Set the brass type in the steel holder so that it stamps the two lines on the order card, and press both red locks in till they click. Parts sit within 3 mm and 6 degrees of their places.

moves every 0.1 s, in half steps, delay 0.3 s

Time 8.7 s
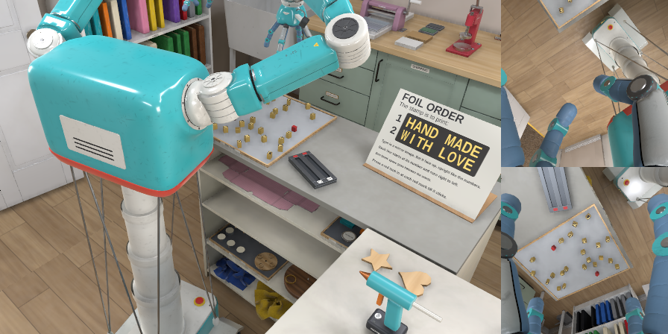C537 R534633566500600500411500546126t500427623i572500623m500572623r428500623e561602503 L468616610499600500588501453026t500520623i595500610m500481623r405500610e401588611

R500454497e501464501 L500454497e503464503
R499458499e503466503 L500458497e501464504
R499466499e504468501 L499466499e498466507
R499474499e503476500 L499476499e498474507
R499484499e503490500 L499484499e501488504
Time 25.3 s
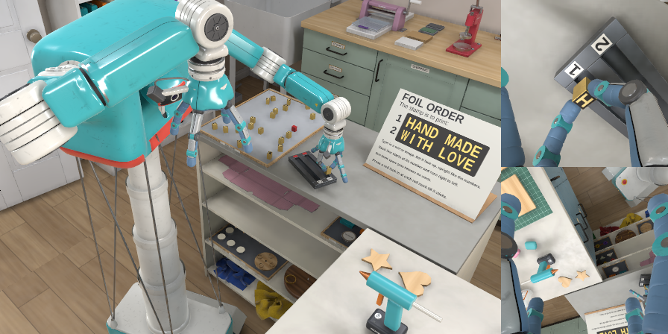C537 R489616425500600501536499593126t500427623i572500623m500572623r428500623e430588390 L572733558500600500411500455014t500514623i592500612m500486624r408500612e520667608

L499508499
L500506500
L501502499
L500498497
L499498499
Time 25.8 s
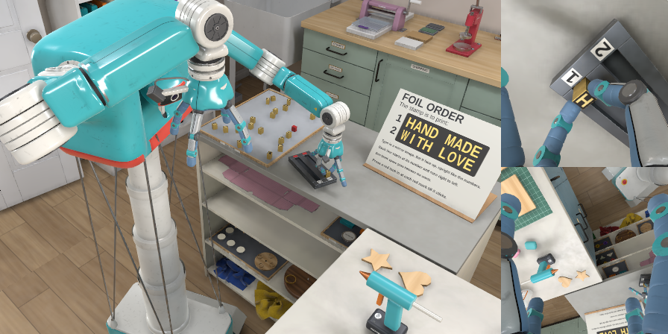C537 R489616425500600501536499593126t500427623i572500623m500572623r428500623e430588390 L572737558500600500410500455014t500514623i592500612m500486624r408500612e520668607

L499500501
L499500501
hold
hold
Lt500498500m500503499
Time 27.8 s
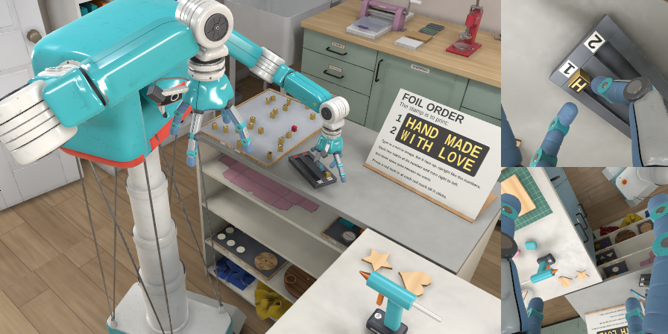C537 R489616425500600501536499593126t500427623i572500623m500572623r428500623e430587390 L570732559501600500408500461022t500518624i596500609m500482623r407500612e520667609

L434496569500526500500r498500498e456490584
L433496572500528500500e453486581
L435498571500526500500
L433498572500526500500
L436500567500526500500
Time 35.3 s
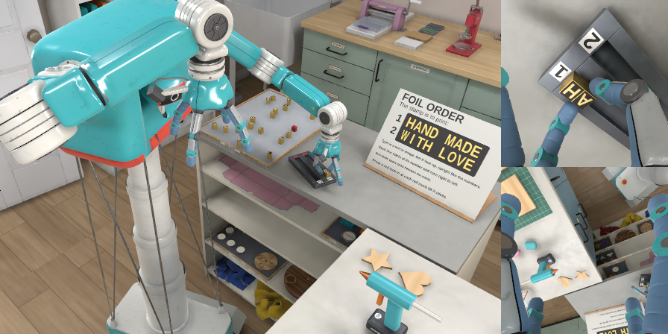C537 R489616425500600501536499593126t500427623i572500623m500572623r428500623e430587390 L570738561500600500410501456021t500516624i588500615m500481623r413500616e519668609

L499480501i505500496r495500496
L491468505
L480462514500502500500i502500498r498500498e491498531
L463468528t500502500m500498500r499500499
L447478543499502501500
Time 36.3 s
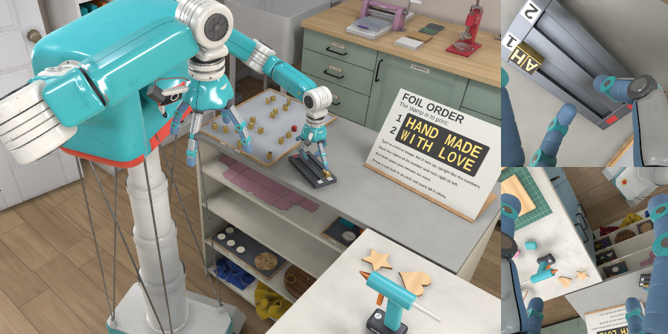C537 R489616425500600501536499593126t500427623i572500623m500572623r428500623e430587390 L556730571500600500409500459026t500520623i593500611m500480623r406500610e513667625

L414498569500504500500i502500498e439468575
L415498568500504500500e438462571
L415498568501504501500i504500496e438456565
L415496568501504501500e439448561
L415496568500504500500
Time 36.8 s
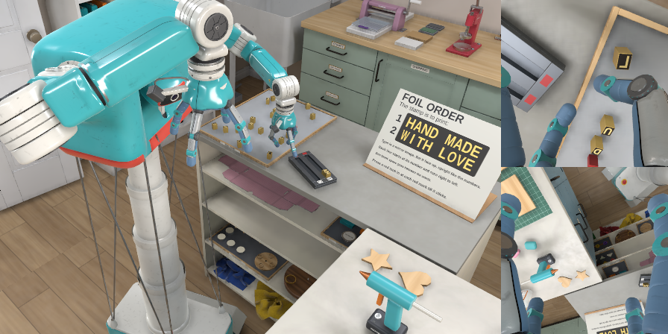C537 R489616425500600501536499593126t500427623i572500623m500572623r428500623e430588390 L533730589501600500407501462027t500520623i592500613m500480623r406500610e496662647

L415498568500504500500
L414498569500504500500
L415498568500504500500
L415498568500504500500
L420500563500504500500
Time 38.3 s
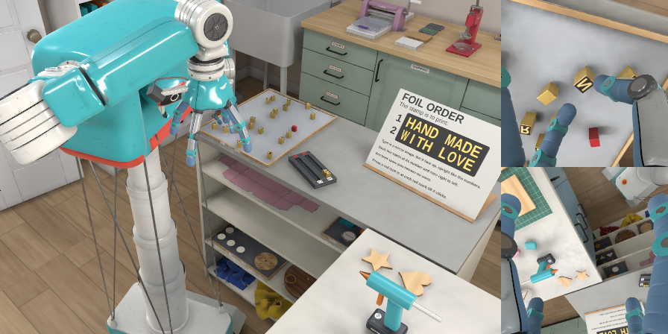C537 R489616425500600501536500593126t500427623i572500623m500572623r428500623e430588390 L483734628500600500404500470027t500520623i592500612m500480623r406500610e466624671

hold
hold
L501498499
hold
hold
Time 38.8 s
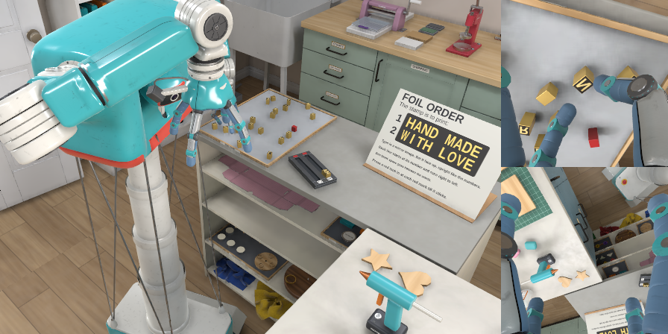C537 R489616425500600501536499593126t500427623i572500623m500572623r428500623e430588390 L483734629500600500404500470027t500520623i592500612m500480623r406500610e466624671

hold
L499504499499506499500
L497512497499508499500
L499516499500506500500
L499518499
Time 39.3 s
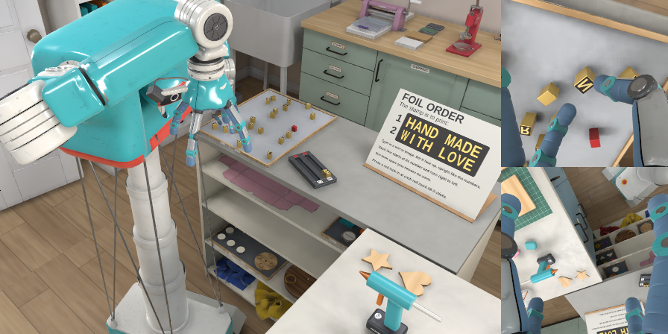C537 R489616425500600501536499593126t500427623i572500623m500572623r428500623e430588390 L483734628500600500404500471027t500520623i592500612m500480623r406500610e466625671

L500516500
L499510501t500496500m500504500r498500498
L499504501t500495500m500505500
L500502500t500495500m500505500
L500500500t500495500m500506500
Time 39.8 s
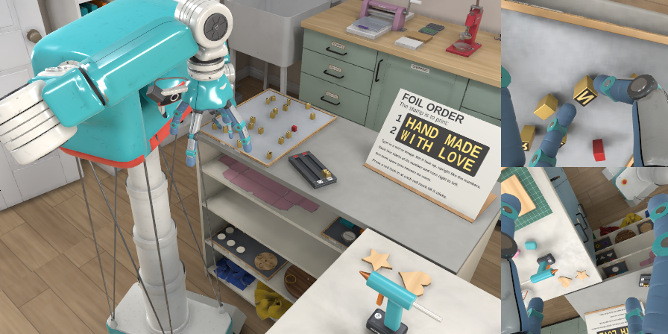C537 R489616425500600501536499593126t500427623i572500623m500572623r428500623e430588390 L483738628500600500403500474027t500520623i592500612m500480623r406500610e464630671

Lt500495500m500506500
Lt500499500m500506500
Lt500498498i504500497m500505497r498500499
Lt500497498i502500498r500500499
Li501500499m500503497r501500501
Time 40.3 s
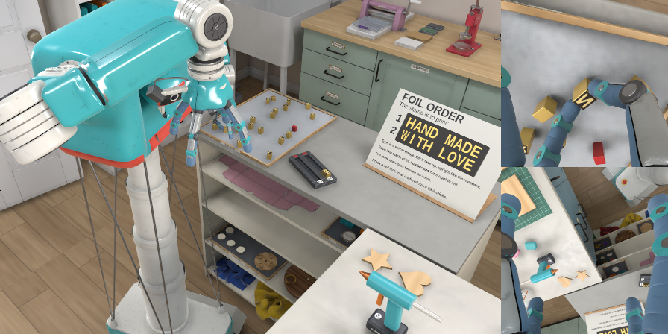C537 R489616425500600501536499593126t500427623i572500623m500572623r428500623e430588390 L483739628500600500403500474015t500514624i592500612m500485624r406500611e464631671

L500496500r503500503
L500486500t500497499i497500503r504500503
L500472500r502500502
L503458497
L510448493500498500500i499500500r501500501
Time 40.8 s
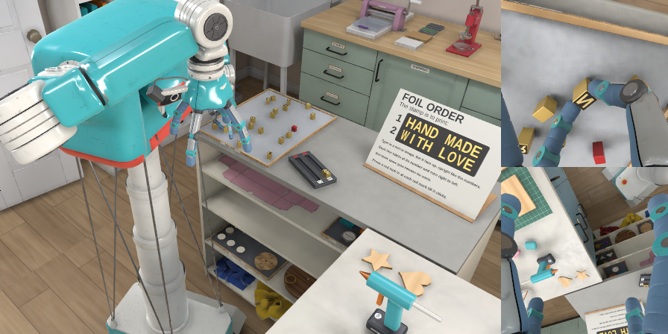C537 R489616425500600501536500593126t500427623i572500623m500572623r428500623e430588390 L483739628500600500403500474015t500514623i593500611m500486623r407500611e464631671

L530450477500496500500i501500499r500500499
L552460459500494500500i500500499
L573476446i499500501r499500499
L582490438500496500500r501500501e521574491
L586496434499494501500e524592482
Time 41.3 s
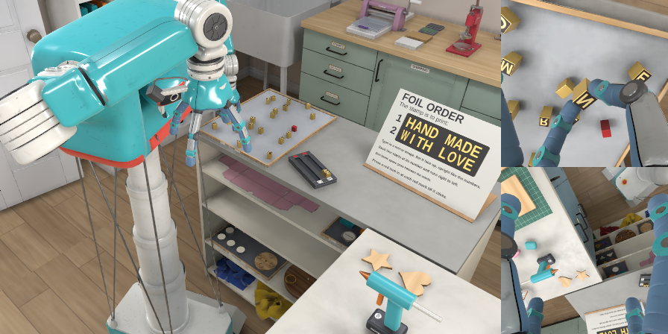C537 R489616425500600501536499593126t500427623i572500623m500572623r428500623e430588390 L488728624500600500404500472015t500514623i591500613m500486623r410500613e470621671

L586498434499494501500
L586498434500496500500
L588498432499494499500
L588498432499494499500
L585498435500494500500
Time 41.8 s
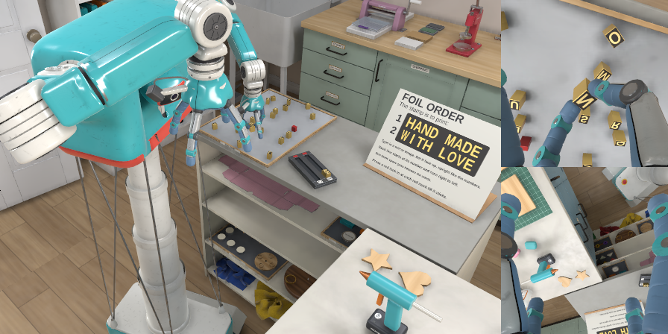C537 R489616425500600501536500593126t500427623i572500623m500572623r428500623e430587390 L511726608500600500405500468015t500514623i590500614m500486623r410500614e478639666

L585498435500494500500
L586498434500494500500
L586498434e561542425
L585496435501496499500e558536422
L585498435500494497500
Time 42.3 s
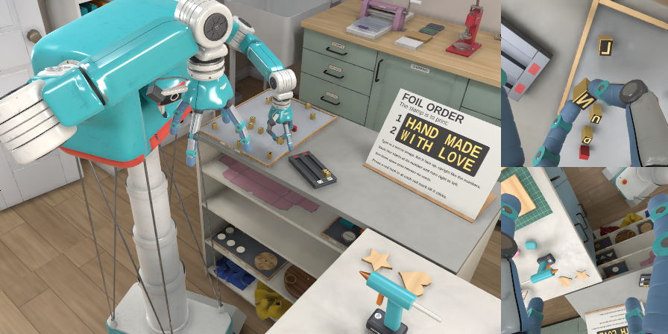C537 R489616425500600501536500593126t500427623i572500623m500572623r428500623e430587390 L535726590500600500407500463015t500514623i589500614m500486623r411500614e495657652

L583498437499494499500
L575500442500496500500
L562506452500496500500
L547512463
L532516475500498497500
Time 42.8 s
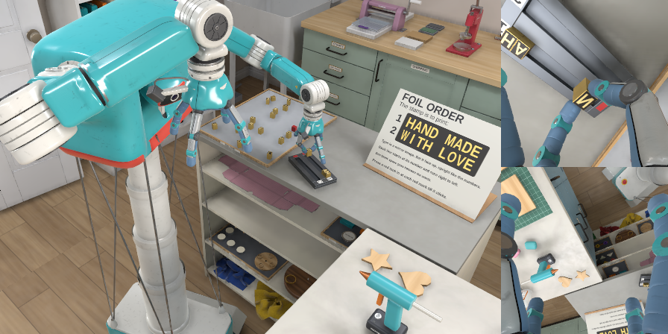C537 R489616425500600501536499593126t500427623i572500623m500572623r428500623e430588390 L559726572500600500409500458015t500514623i589500614m500486623r411500614e511665630

L517516486500498497500
L506512494
hold
hold
L499496501
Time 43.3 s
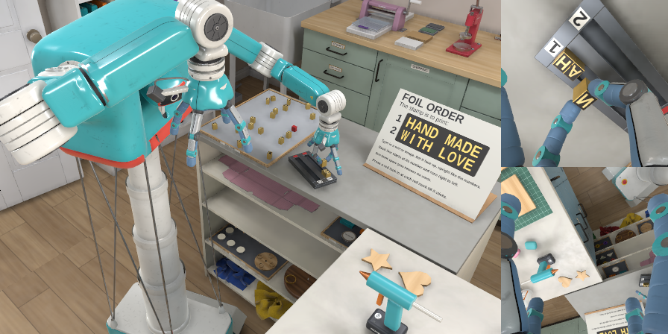C537 R489616425500600501536499593126t500427623i572500623m500572623r428500623e430588390 L569731564500600500410500456015t500514623i589500614m500486623r411500614e519666616

hold
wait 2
L497500500
L494502500
L493506498
L496510499500502500500
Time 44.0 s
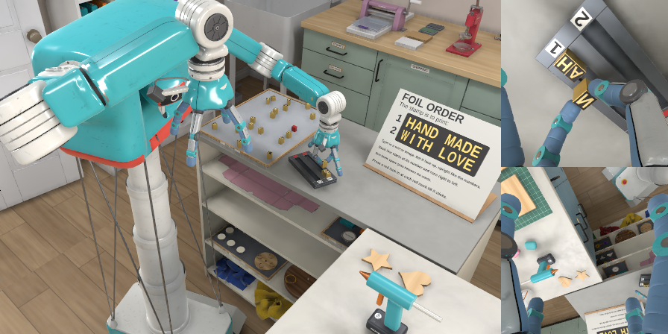C537 R489616425500600501536499593126t500427623i572500623m500572623r428500623e430588390 L569731564501600500410501456015t500514623i589500614m500486623r411500614e519666616

L499512499
L500512500
L500512500
L499512501
L499508501
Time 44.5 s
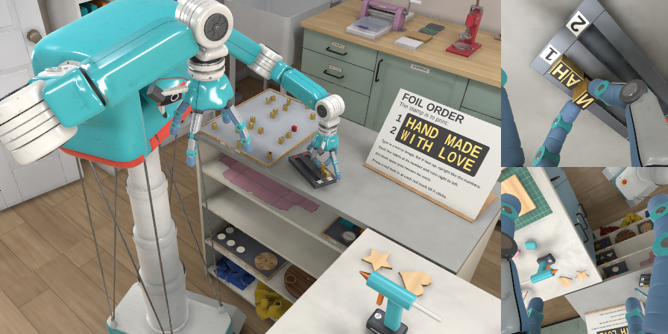C537 R489616425500600501536499593126t500427623i572500623m500572623r428500623e430588390 L568734564500600500410500457015t500514623i589500614m500486623r411500614e518667615

L499506501
L500502497500500500500
Le497506491
L500498497
L497500500
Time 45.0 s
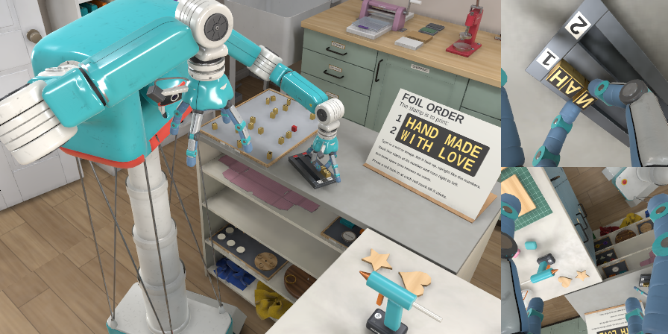C537 R489616425500600501536499593126t500427623i572500623m500572623r428500623e430588390 L568737564500600500410500457015t500514623i589500614m500486623r411500614e518668614

hold
L500498500
hold
hold
Lm500502499
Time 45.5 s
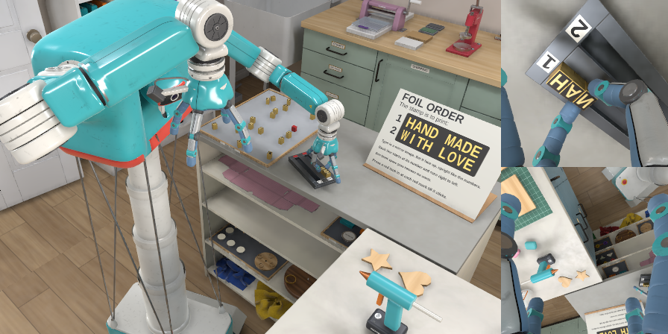C537 R489616425500600501536500593126t500427623i572500623m500572623r428500623e430587390 L568738563500600500410500457015t500514623i589500614m500486623r411500614e517669613

Lt500499500m500501500
Lt500501500m500499500
Lt500502500m500498500
Lt500503500m500497500
Lt500503500
hold
Li503500497r497500497
L499496501i505500496r495500496
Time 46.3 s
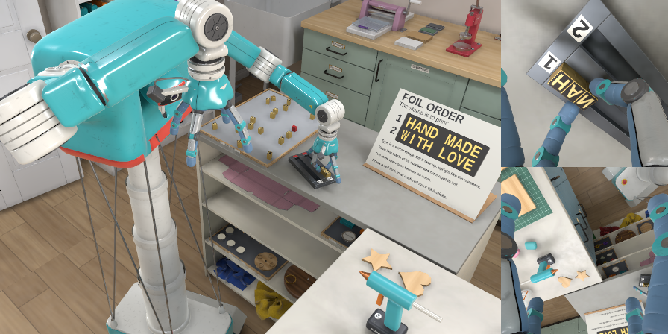C537 R489616425500600501536499593126t500427623i572500623m500572623r428500623e430587390 L569738563500600500410500457019t500516624i589500614m500483623r411500614e517669613

L499486501i506500495r494500496
L497474503
L493466515500496500500r498500498
L485464531500494500500t500502500m500498500
L476472553500490500500i501500499r497500498
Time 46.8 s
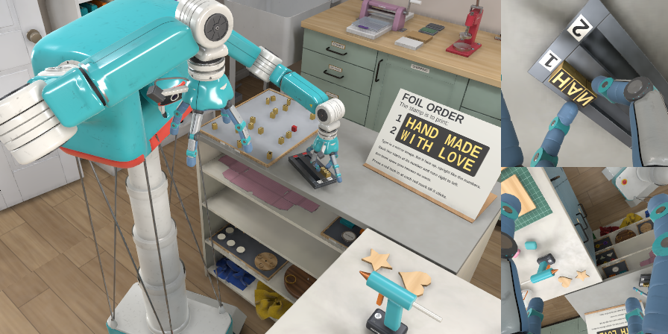C537 R489616425500600501536499593126t500427623i572500623m500572623r428500623e430588390 L569736563500600500410500457022t500518624i594500610m500482624r405500610e517668613

L467484570500488500500
L462492584499488501500r497500497
L457496594499488501500r499500499e450488581
L456498598500488500500e445486578
L456498598500488500500
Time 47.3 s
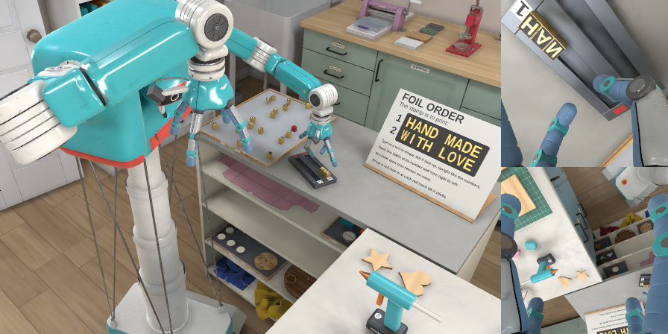C537 R489616425500600501536499593126t500427623i572500623m500572623r428500623e430587390 L563730576501600500414500450026t500520624i596500609m500480624r404500609e514666626

L457496600500488500500
L457498597501488501500
L460502585501488501500
L466504574500488500500
L475510557500490500500
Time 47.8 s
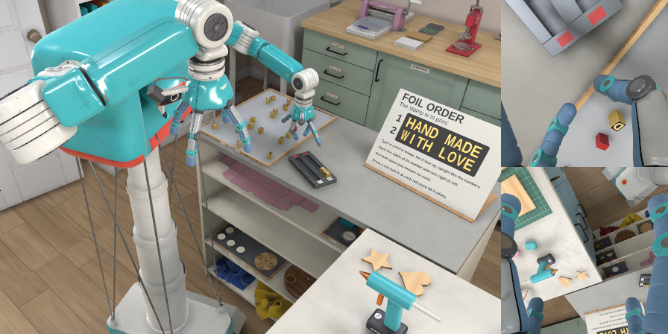C537 R489616425500600501536499593126t500427623i572500623m500572623r428500623e430588390 L551730603500600500420500440026t500520624i596500608m500480624r404500608e499659647

L481514541500492500500
L488514525
L494510511
L497506503
hold
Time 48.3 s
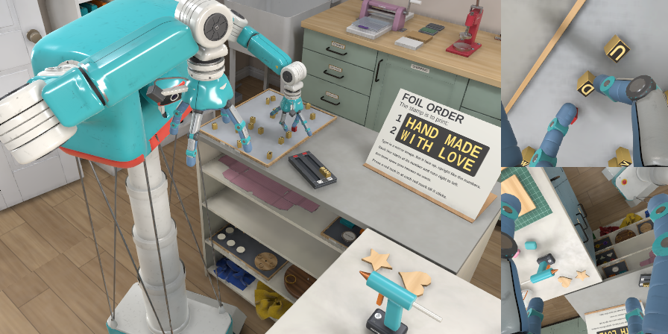C537 R489616425500600501536499593126t500427623i572500623m500572623r428500623e430588390 L543733619500600500426500433026t500520624i596500608m500480624r404500608e489652658

hold
hold
L500504500500498500500
L500510500500496500500
L501514501
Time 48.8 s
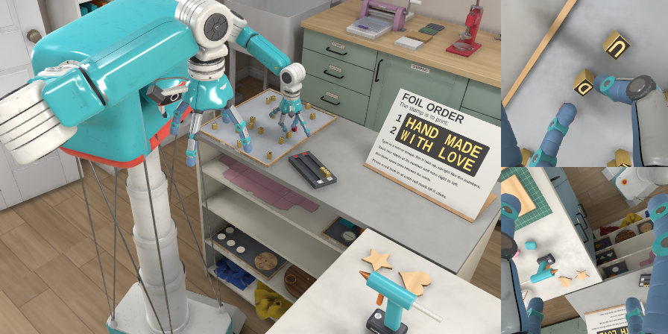C537 R489616425500600501536500593126t500427623i572500623m500572623r428500623e430588390 L543734620500600500426500433026t500520624i596500608m500480624r404500608e488653658

L501514501
L500512500
L497510500t500495500m500505500
L499506501t500494500m500506500
L499502501t500494500m500506500
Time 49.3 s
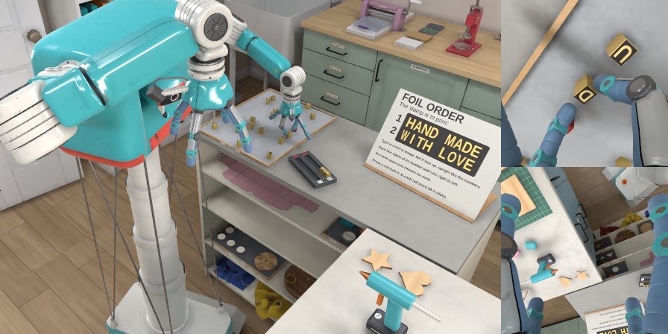C537 R489616425500600501536499593126t500427623i572500623m500572623r428500623e430588390 L543738620500600500427500432026t500520624i596500608m500480624r404500608e488655657

Lt500494499m500507499
Lm500507499
Lt500497498i499500501m500505497r501500501
Li496500503m500505497r504500503
Li495500504r505500504
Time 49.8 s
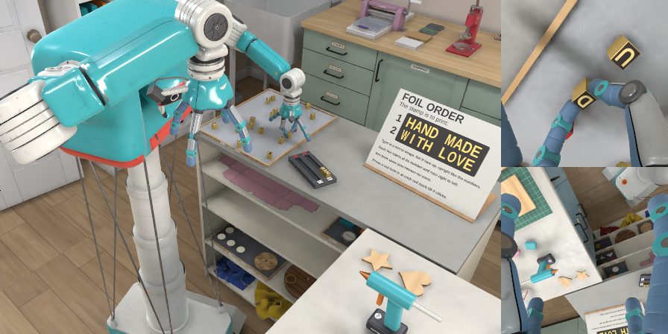C537 R489616425500600501536499593126t500427623i572500623m500572623r428500623e430588390 L543739620500600500427500432014t500514624i596500608m500485624r404500608e488656656

Li495500504
Lr503500503
L500492500
L500484500
L500476500i499500501r499500499e497494506
L499472499500498500500
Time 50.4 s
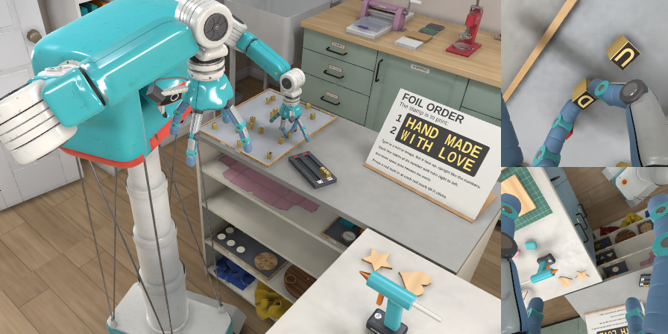C537 R489616425500600501536499593126t500427623i572500623m500572623r428500623e430588390 L543739620500600500427500432014t500514623i591500613m500486623r408500612e488656656

L500464497500482500500
L503460494500466500500
L509464480500456500500
L513468465500450500500
L519476457500444500500
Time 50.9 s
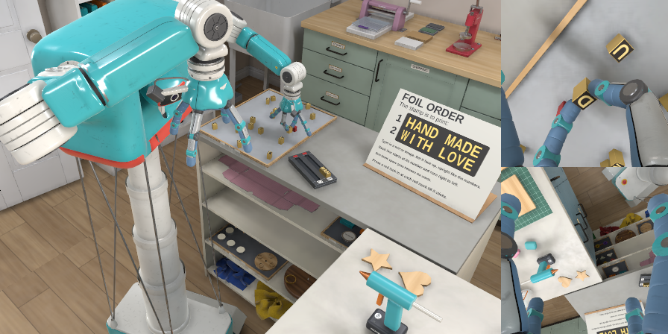C537 R489616425500600501536499593126t500427623i572500623m500572623r428500623e430588390 L544732619500600500434500425014t500514623i590500614m500486623r410500614e487654658

L522484454501438501500
L521492452500434503500e519542462
L519496451500432500500e516544459
L519498451500430500500e518542458
L519498451500428500500e518540455
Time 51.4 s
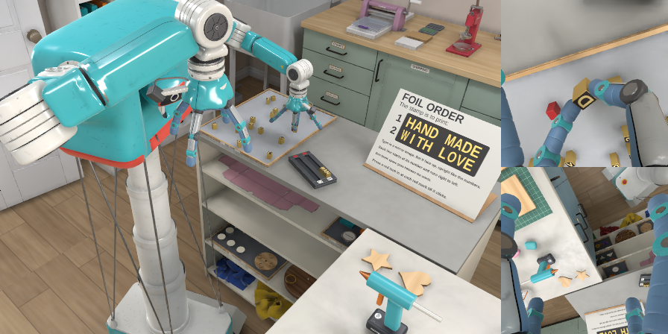C537 R489616425500600501536500593126t500427623i572500623m500572623r428500623e430588390 L548726609500600500480500402014t500514623i590500614m500486623r410500614e492657654

L521498452500424500500
L521496452500424500500
L518498452500424500500
L519498451500424500500
L521498452500424500500e515532441
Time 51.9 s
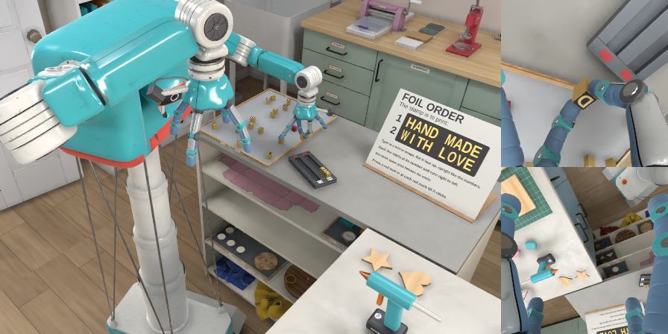C537 R489616425500600501536500593126t500427623i572500623m500572623r428500623e430587390 L554726596500600500546500411014t500514623i590500614m500486623r410500614e496668642

L521496452501426501500e515528441
L518498452501430501500e522512454
L519498451501430499500e530498465
L521500452501434499500e529496464
L519502454500438500500e522502457
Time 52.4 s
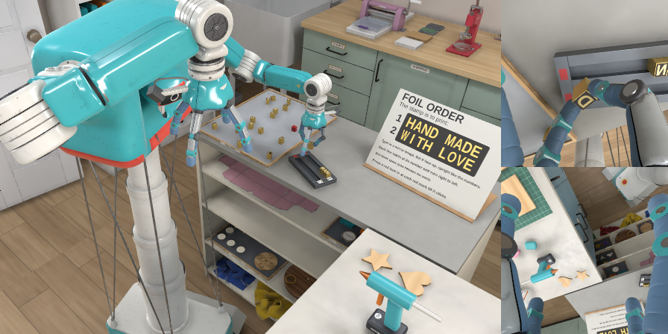C537 R489616425500600501536500593126t500427623i572500623m500572623r428500623e430587390 L560726582499600500593501463014t500514623i590500614m500486623r410500614e501677627

L515508458500442500500e519500462
L512512466500446500500e515500469
L509512478500452500500
L506512486500460500500
L502510493500476500500
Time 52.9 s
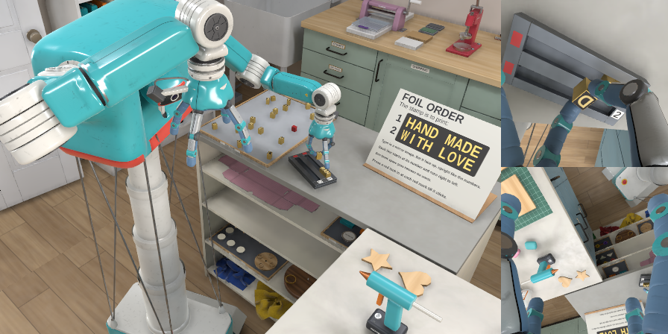C537 R489616425500600501536499593126t500427623i572500623m500572623r428500623e430588390 L566728570500600500598500521014t500514623i590500614m500486623r410500614e508676616

L500504497499492499500
L500500500
L499498501
hold
hold
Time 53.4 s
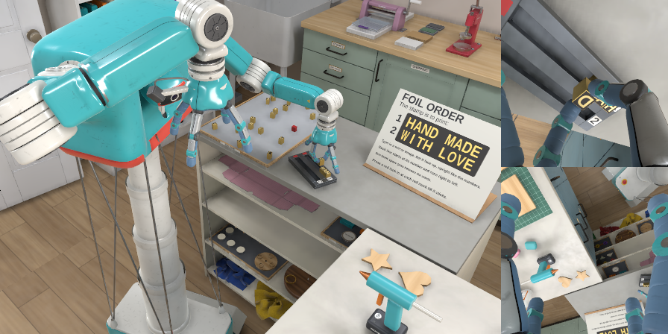C537 R489616425500600501536499593126t500427623i572500623m500572623r428500623e430588390 L567731567500600500590500545014t500514623i590500614m500486623r410500614e509678611

hold
hold
hold
L497496503
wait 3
L500504500
L500512500501500501500
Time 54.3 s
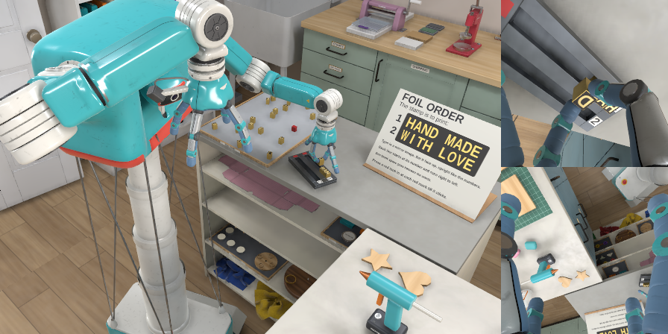C537 R489616425500600501536499593126t500427623i572500623m500572623r428500623e430588390 L567731568500600500590500544014t500514623i590500614m500486623r410500614e509678612

L497516500
L497514500
L499512499
L500510500
L500508500
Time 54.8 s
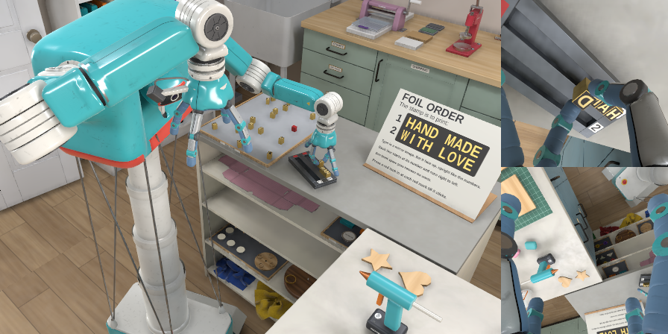C537 R489616425500600501536499593126t500427623i572500623m500572623r428500623e430588390 L567734568499600500590500544014t500514623i590500614m500486623r410500614e509678611

L499506499
L499502499
L500500497
hold
L500500500
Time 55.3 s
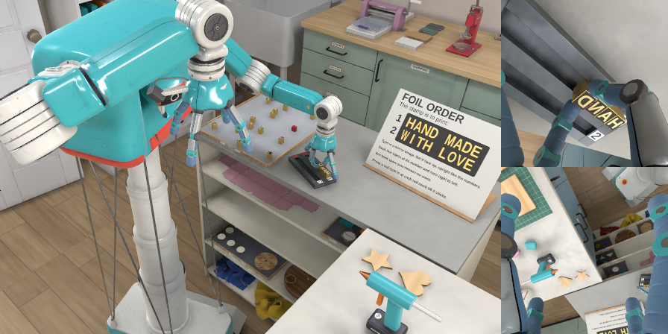C537 R489616425500600501536499593126t500427623i572500623m500572623r428500623e430588390 L567737567499600500590500544014t500514623i590500614m500486623r410500614e508679610

hold
hold
hold
Lt500498499m500502499r499500499
Lt500499500m500501500r499500500
Lt500502500m500499500
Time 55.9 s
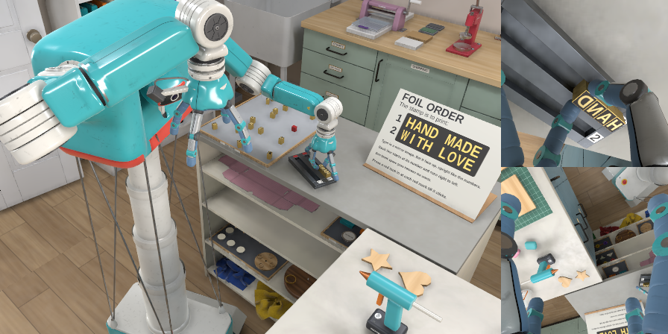C537 R489616425500600501536499593126t500427623i572500623m500572623r428500623e430588390 L567738567499600500590500544014t500514623i590500614m500486623r410500614e509679609

Lt500503500m500497500r499500499
Lt500504500
Lt500502500m500497500r501500501
Li502500499r499500499
Li504500497r496500497
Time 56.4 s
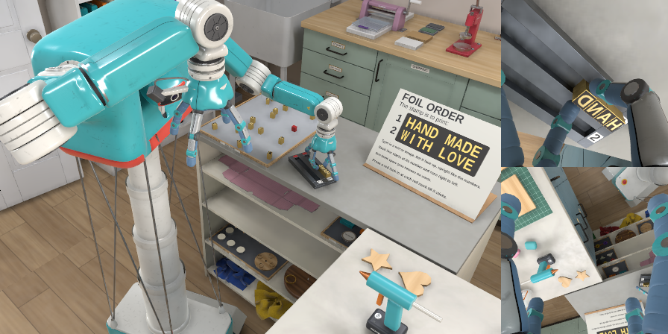C537 R489616425500600501536499593126t500427623i572500623m500572623r428500623e430588390 L567738567499600500590500544018t500516623i590500614m500484624r411500614e509679609

L497492500i505500496r495500496
L497480500m500500499r494500495
L493470507i503500497r496500497
L484464515500502500500r498500498
L467468529500506500500t500502500m500498500
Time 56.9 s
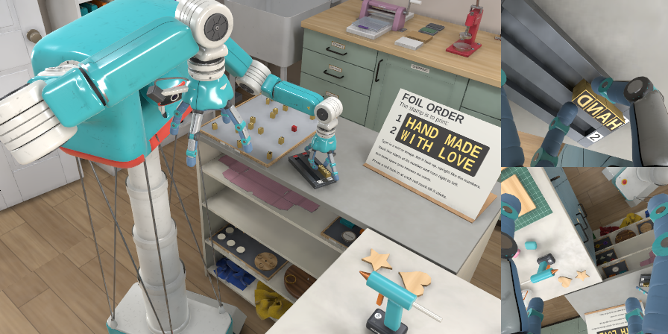C537 R489616425500600501536499593126t500427623i572500623m500572623r428500623e430588390 L567738567499600500590500544023t500518623i592500612m500482624r410500614e509679609

L450476543500506500500r499500499e468500564
L435486557500506500500r499500499e457496580
L425494564500506500500e446494582
L421498568500506500500e435494579
L419498569501506501500
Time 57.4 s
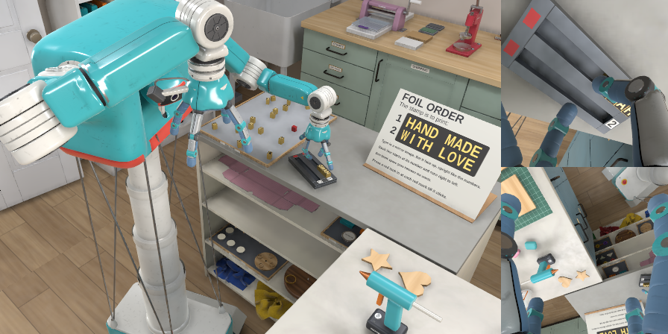C537 R489616425500600501536499593126t500427623i572500623m500572623r428500623e430588390 L561730573500600500591500542025t500519623i596500609m500481623r405500609e505678619

L419498569501506501500
L419496569500508500500
L419496569500508500500
L419498569501508501500
L421498568501508501500
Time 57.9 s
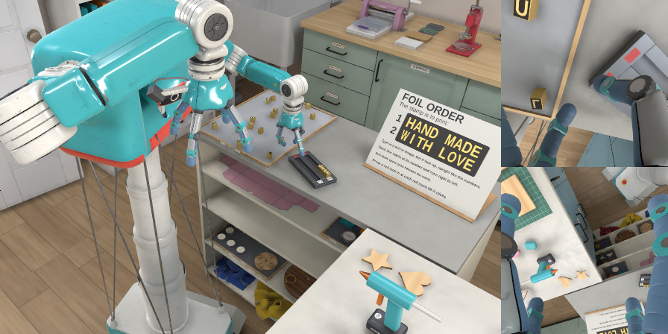C537 R489616425500600501536499593126t500427623i572500623m500572623r428500623e430588390 L539730591500600501593500536026t500520623i596500609m500480623r404500609e487675641

L421498568500506500500e417454552
L421498571500506500500
L418498570500506500500
L424498565503506500500
L434502558503506500500
